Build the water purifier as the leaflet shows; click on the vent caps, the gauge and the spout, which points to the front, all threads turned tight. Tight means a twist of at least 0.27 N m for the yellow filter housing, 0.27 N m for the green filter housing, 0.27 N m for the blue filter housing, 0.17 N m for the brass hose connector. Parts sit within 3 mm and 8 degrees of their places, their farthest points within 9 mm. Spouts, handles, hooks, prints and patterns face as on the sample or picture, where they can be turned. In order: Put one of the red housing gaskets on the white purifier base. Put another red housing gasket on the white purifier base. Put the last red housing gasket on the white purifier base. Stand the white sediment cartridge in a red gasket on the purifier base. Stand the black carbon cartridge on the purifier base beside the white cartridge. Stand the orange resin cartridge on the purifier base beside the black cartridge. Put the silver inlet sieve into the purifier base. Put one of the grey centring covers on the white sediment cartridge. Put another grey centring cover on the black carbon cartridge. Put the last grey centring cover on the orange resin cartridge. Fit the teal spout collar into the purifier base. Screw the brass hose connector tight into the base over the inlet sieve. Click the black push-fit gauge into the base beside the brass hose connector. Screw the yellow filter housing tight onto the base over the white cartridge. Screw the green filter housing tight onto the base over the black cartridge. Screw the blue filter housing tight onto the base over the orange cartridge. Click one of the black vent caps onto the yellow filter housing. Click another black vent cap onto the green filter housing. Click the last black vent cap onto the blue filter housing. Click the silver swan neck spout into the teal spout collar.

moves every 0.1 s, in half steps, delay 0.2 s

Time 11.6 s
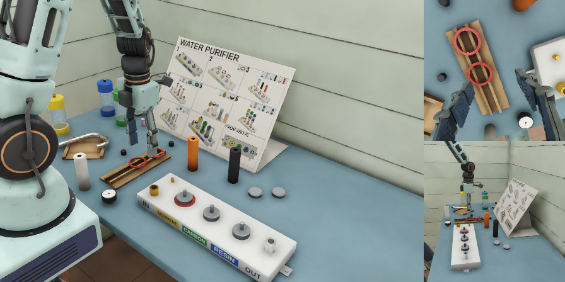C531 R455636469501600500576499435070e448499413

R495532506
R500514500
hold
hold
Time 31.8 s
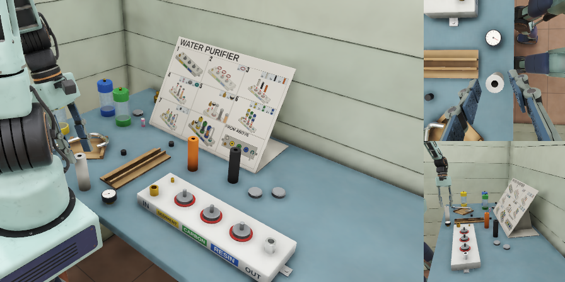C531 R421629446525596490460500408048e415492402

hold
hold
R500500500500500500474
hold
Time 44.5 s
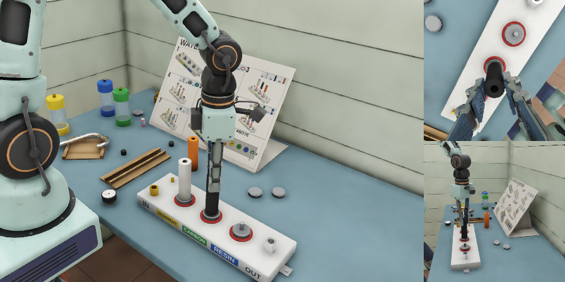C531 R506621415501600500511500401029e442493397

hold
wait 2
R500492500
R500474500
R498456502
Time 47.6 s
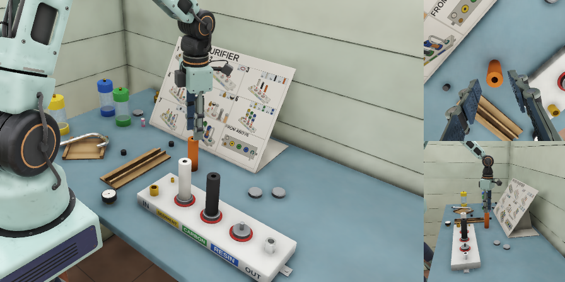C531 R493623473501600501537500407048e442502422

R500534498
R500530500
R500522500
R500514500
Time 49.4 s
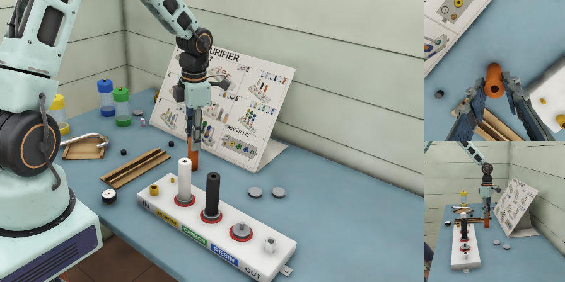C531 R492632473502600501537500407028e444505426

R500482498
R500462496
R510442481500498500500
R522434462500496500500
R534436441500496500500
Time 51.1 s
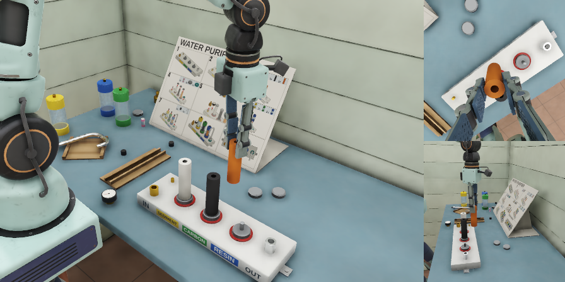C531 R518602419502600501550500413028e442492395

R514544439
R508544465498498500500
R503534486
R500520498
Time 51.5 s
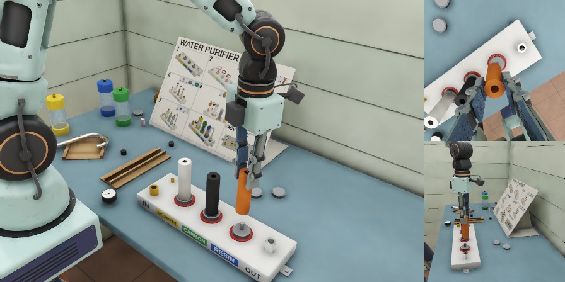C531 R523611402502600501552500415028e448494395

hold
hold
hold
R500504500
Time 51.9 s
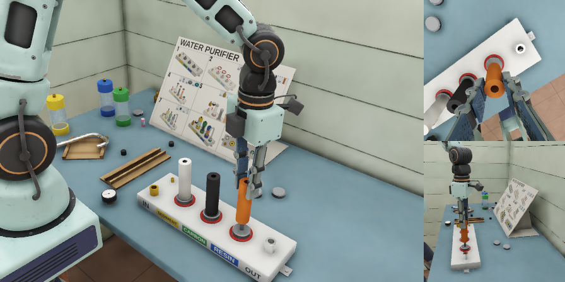C531 R523614401502600500553499415028e449494396

R500508500500500498500
R500510502
R500510502
R500520500
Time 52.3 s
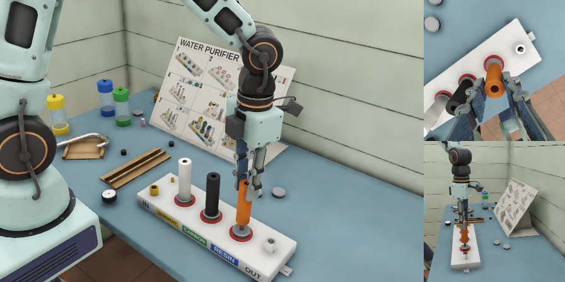C531 R523615401503600500553499415028e449494396

R500528500
R500524500
R500514500
hold
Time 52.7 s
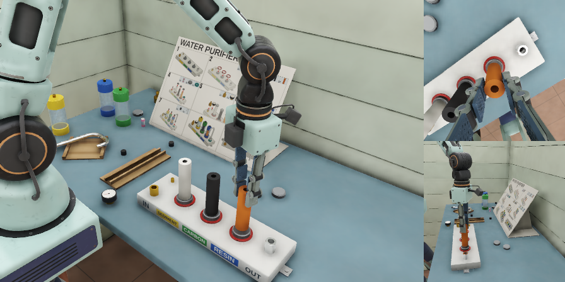C531 R523620402503600500553499415028e452496398

hold
hold
R500500500500500500514
hold
hold
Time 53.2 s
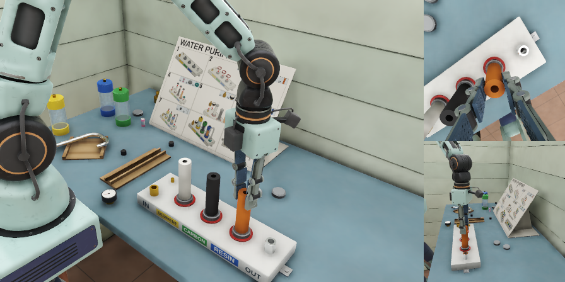C531 R523621402503600500553499415028e453496398

hold
R500494500
R500486500
R500474500
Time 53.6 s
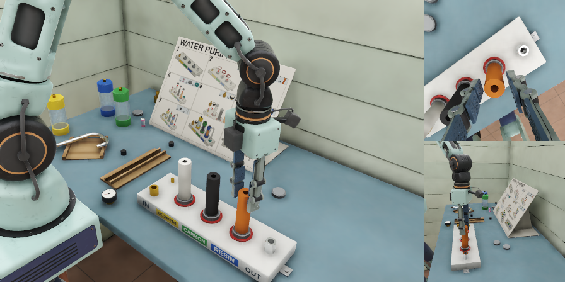C531 R523620402503600500553499415042e452496398

R498462500
R498454500
R500452498
R502458500
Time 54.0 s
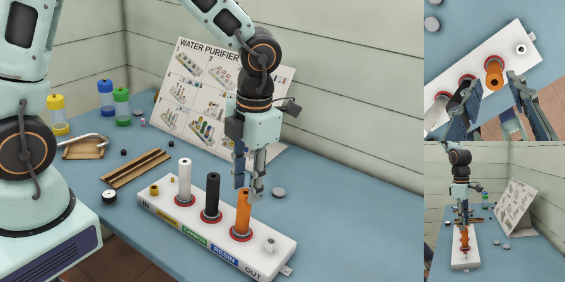C531 R522613402503600500553499415042e448494395

R500468500
R500482500
R500492500
hold
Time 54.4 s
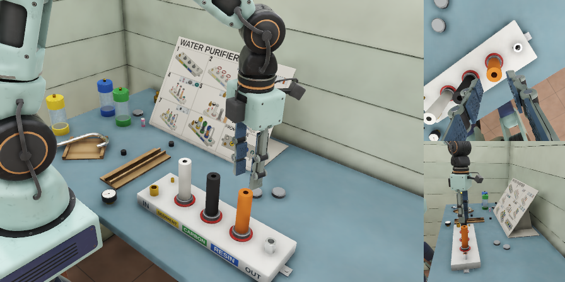C531 R523605402503600500553499415042e445492392

hold
hold
B501503500
B502507501
B504513502
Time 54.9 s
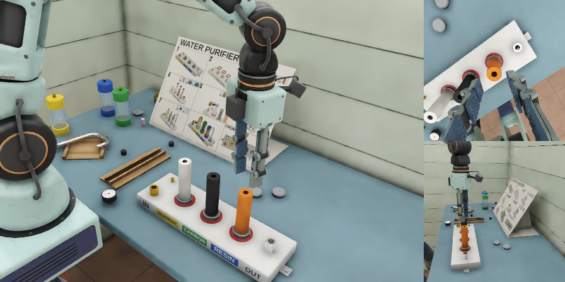C531 R522605402503600500553499415042e444492393

B505518502
B506523502
B507527503
B509529503
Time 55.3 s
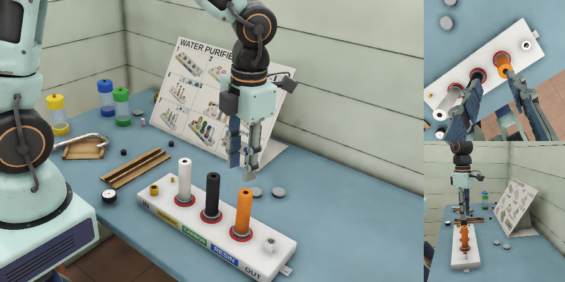C531 R518605409503600500553499415042e440492399

B510532503
B510535504
B510536504
B510536504
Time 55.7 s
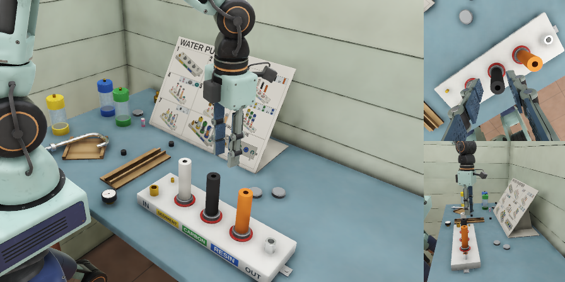C531 R511605420503600500554499416042e434492408

B510536504
B509534504
B509532503
B508530503
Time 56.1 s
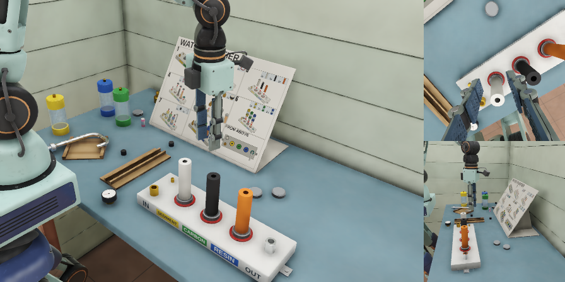C531 R501605435503600500555499416042e424492422

B507527503
B506523503
B505518502
B504514501
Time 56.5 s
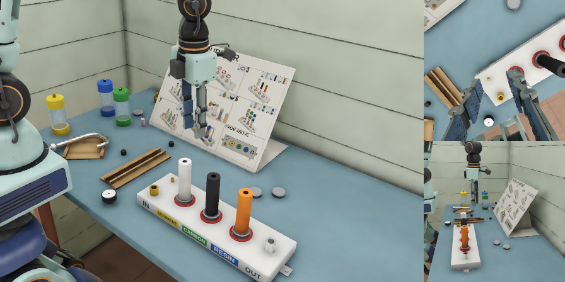C531 R493605447503600500556499417042e416492434

B503508501
hold
hold
hold
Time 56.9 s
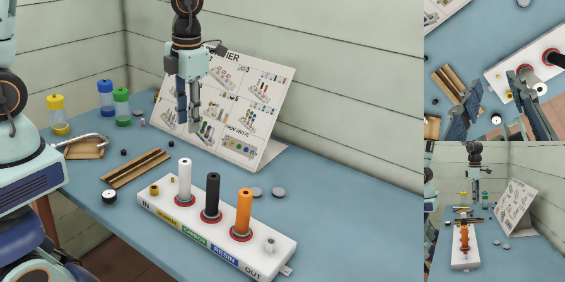C531 R490605452503600500556499417042e412492439

R500500500
hold
hold
R490502517
R478504538500502500500
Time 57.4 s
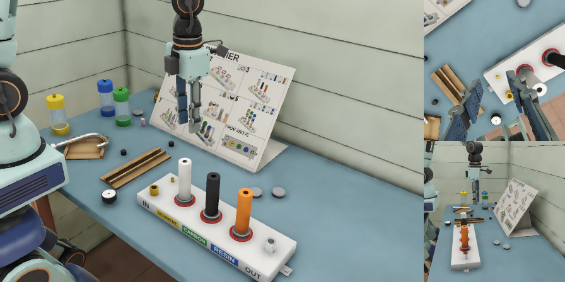C531 R490605451503600500556499417042e412492439

R466508561
R458514578500504500488
R452518592500506500500
R452520596500506500500
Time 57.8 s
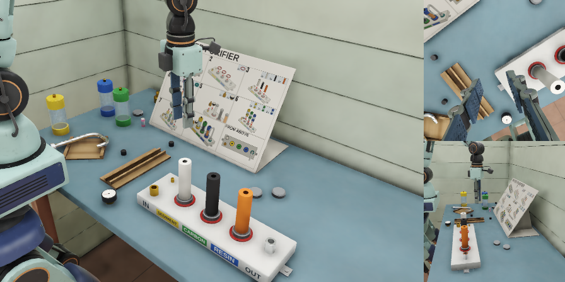C531 R484607461503600500555499416042e410492440

R450522597502508502500
R450522597502508502500
R452524596502508500500
R452526594502508500500
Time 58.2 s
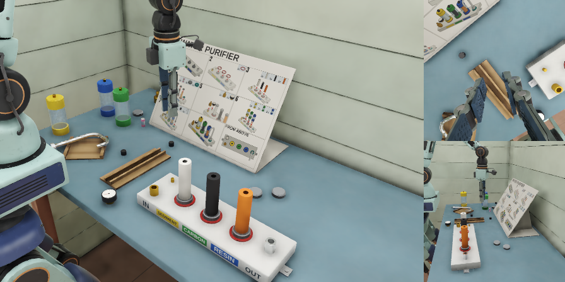C531 R474611482502600500550499413030e409493445

R450528591502510502500
R450528591502510502500
R448534591502508500500
R449540589502506500500
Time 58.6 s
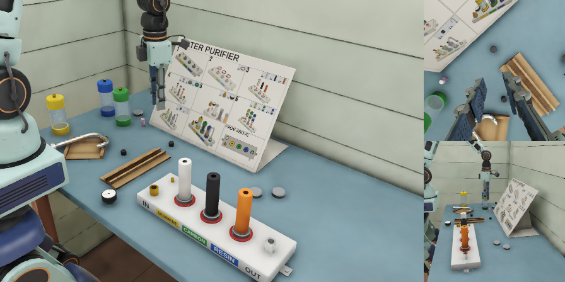C531 R462618506501600500543500410030e409496457

R451544583502506500500
R451550581502506500500
R457558568502504500500
R466564553502504500500
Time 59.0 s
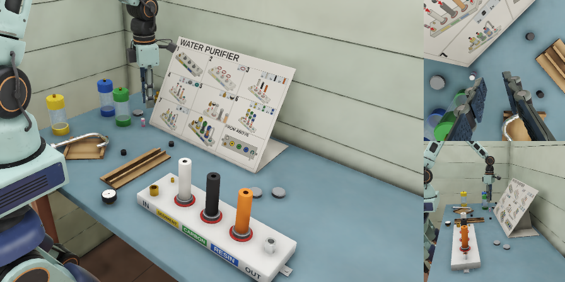C531 R452626523501600500539500408030e408501467

R481556530
R493538509
R500518500
hold
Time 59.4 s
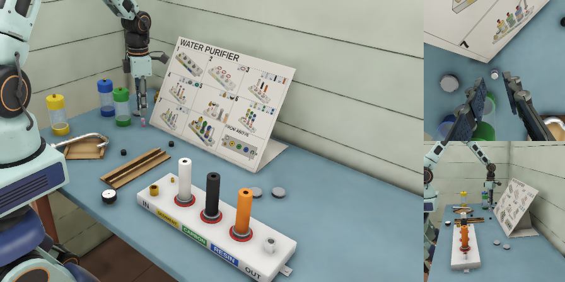C531 R446639533501600501537500407030e408509480

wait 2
R500500500
R500502500
R502506500
R502512498498500502500
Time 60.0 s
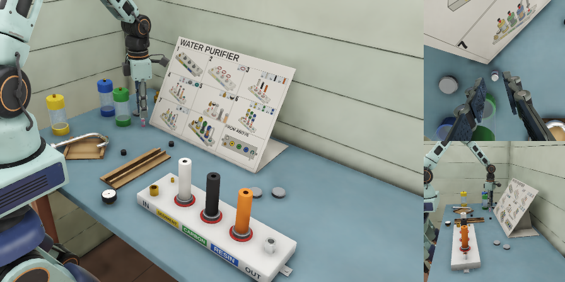C531 R446640532501600501537501407030e409509480

R502520498
R502526500500500500500
R500522500
R500512500
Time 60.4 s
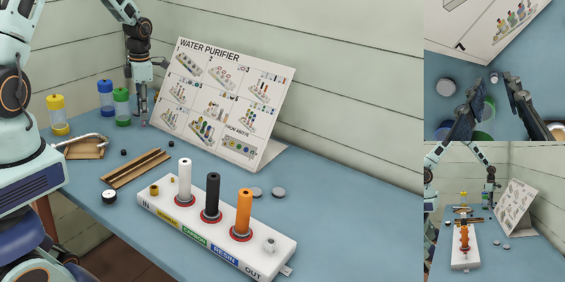C531 R447643532501600500537500407030e410512482

R500504500
hold
R500500500500500500478
hold
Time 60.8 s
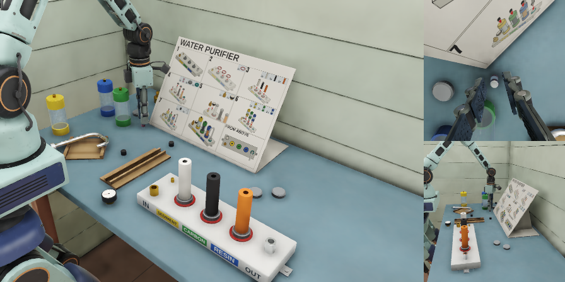C531 R447646532501600501537500407030e410512483

R500500500
hold
hold
hold
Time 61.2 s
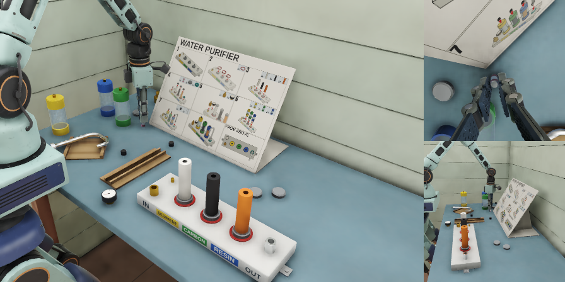C531 R447646532501600501537500407012e410512483

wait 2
R500482500
R500462496
R504444478
R511438455500498500500
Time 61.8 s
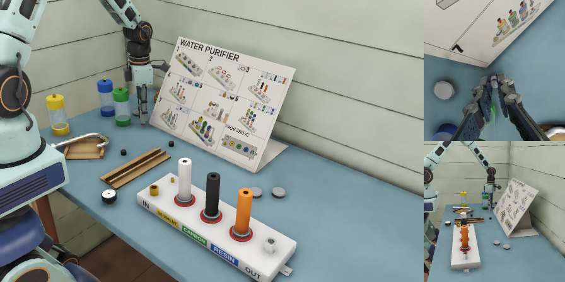C531 R447643532501600501537500407011e410512482

R519442432500496500500
R523450416
R522460408498496502500
R524464404498494500500
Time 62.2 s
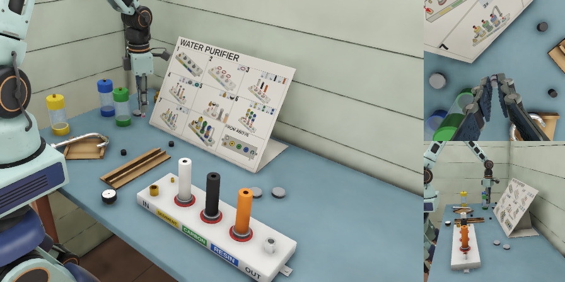C531 R450629518501600502539501408011e408501467

R526470402498494500500
R524474402498494500500
R524478400498494500500
R524480400498494500500
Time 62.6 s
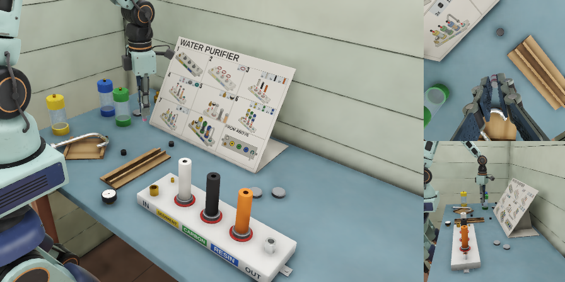C531 R454623500501600502542501409011e407495455

R526482400498494500500
R526484402498494500500
R524488402498494500500
R526492400498496500500
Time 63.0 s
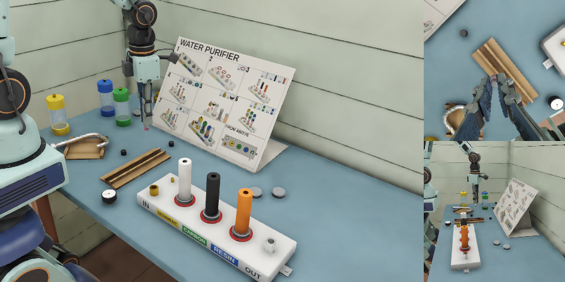C531 R460619475501600502547501412011e404491439

R526498400498496500500
R524504400498494500500
R524512400
R526522404498496500500
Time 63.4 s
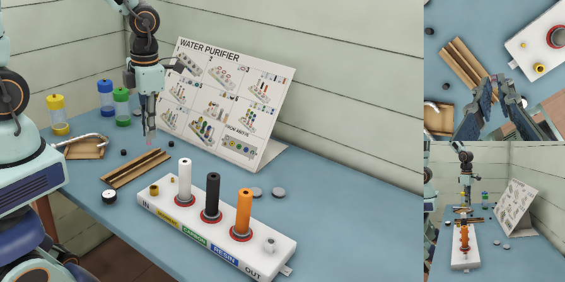C531 R465618455501600502550501413011e402490433

R523538418
R516546439
R510546465
R505534486
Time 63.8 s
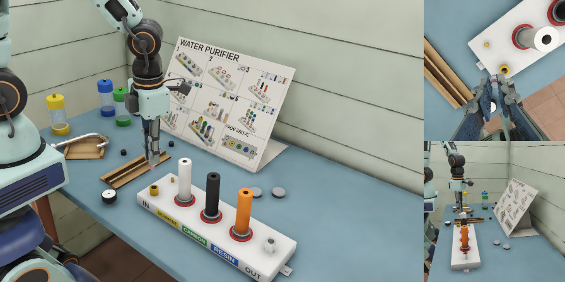C531 R470624436501600501552501415011e407491433

R500520498498498498500
hold
R500500500500500500500
hold
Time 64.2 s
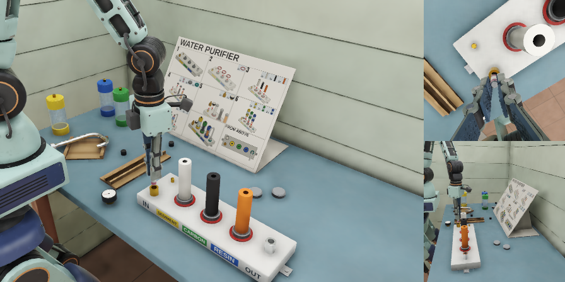C531 R470630433502600500553499415011e414492436

hold
R500502502
R500504502
R502506500
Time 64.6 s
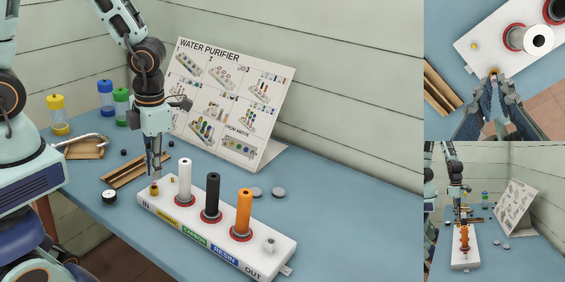C531 R471630433501600500553500415011e414492436

R502506498
R500508500
R500510500e511504513
R500520500e520508518
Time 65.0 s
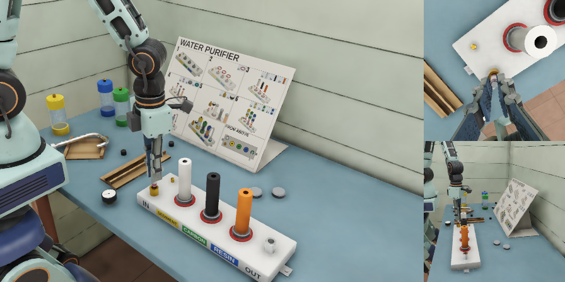C531 R471632433501600500553500415011e416493437

R500530500e526512517
R500526500
R500516500
R500506500
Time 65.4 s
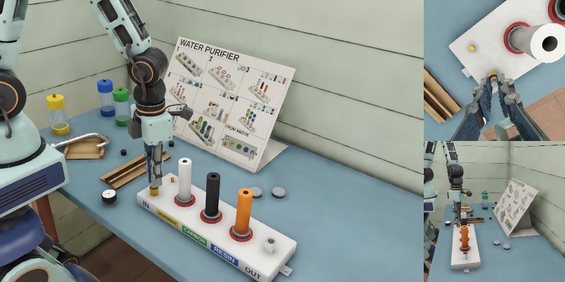C531 R471637433501600500553500415011e420495441

hold
hold
R500500500500500502513
hold
R500500500500500500500
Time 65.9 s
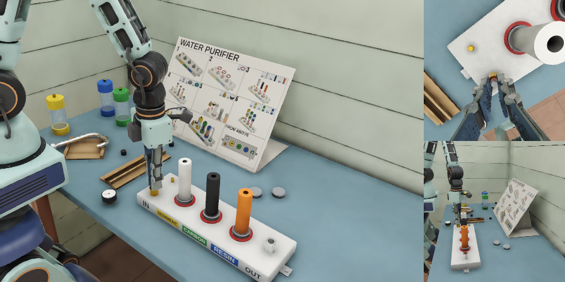C531 R471638433501600500553500415011e421495441

hold
R500490500
R502472502
R509454515
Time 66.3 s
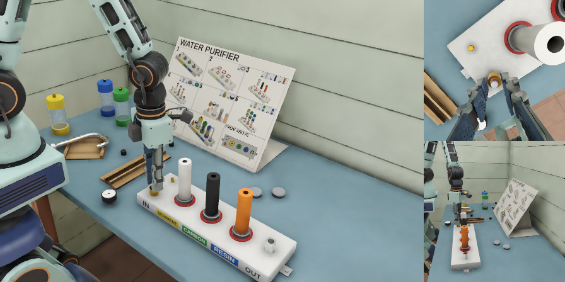C531 R471638433501600500553500415025e421495441

R520444538500498500500
R541452554500498500531
R566464563500498500500
R584480559500496500500
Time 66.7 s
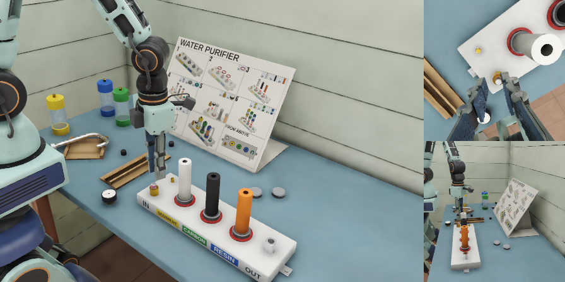C531 R474627438501600501553500415025e414493440

R596494544500496500500
R602504523500496500500
R609512511
R608520503502496498500
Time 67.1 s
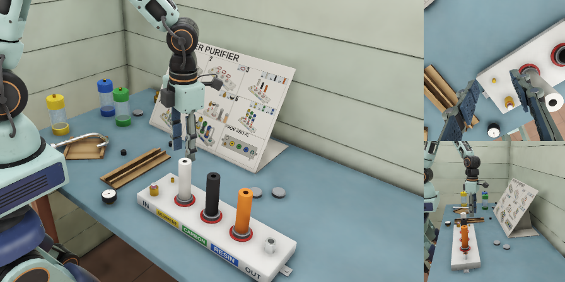C531 R493624449501600500555499417056e426499449

R607526495502496498500
R604532489500496498500
R602540488500496498500
R590550489
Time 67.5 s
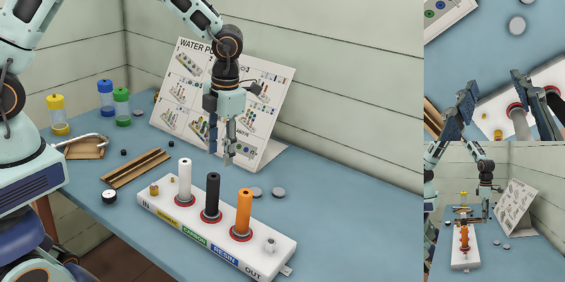C531 R516628449500600500558500418056e445512453

R574558488500498496500
R549558491
R523548494
R506528499
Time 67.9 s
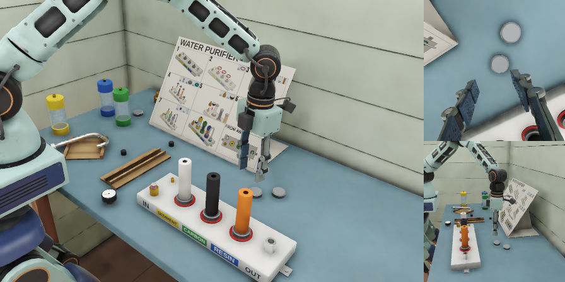C531 R533638447500600500560500420056e457524453

R500512500
hold
hold
hold
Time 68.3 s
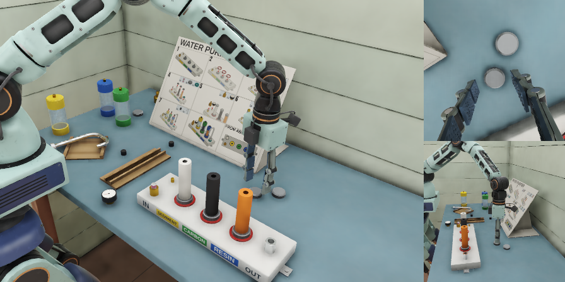C531 R536645446501600500560499420056e461528452

R498506500502500500500
R498512498
R498522498
R500528500
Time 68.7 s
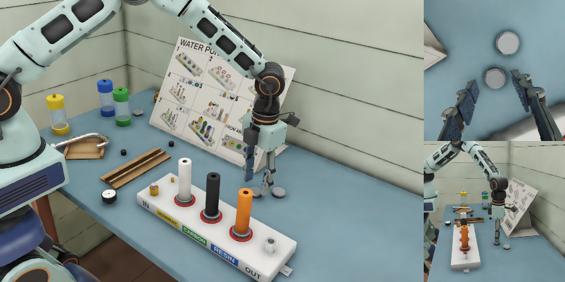C531 R536645446502600501560500420056e461528452

R500524500
R500512500
R500504500
hold
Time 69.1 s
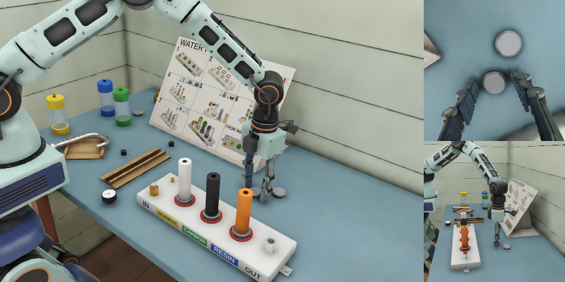C531 R536650446501600501560500420056e463530452

R500500500500500500475
hold
hold
hold
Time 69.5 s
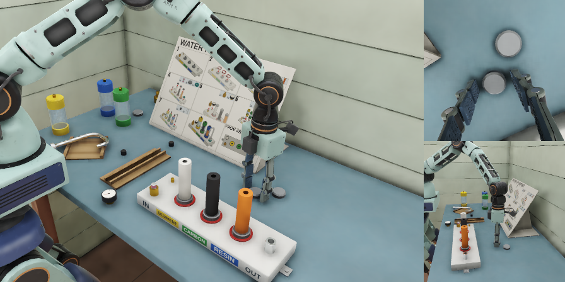C531 R536651446502600501560500420053e463531452

hold
hold
R500500500500500500493
hold
hold
R500500500500500500504
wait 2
R500480500e493494507
R496456500
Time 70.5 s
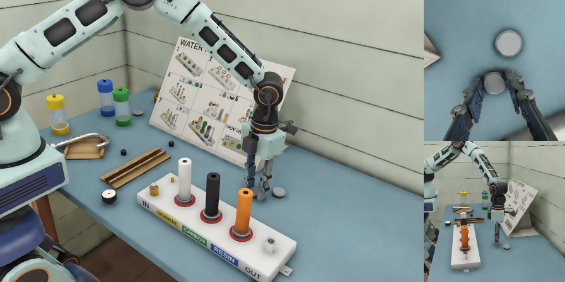C531 R536651446502600501560500420036e463531452

R484430494
R469416485
R456410481
R444410478
